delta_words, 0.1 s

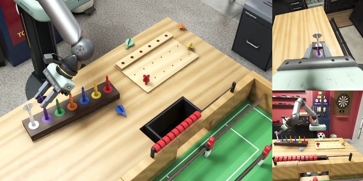R -299 991 805, -64 64 -43, -56 0 83, 33. Base. Camera 1130, 1 76 65, 100 -1 0

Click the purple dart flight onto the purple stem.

R left 1 down 15 away 1 tipaway 0 close 33 B500500500
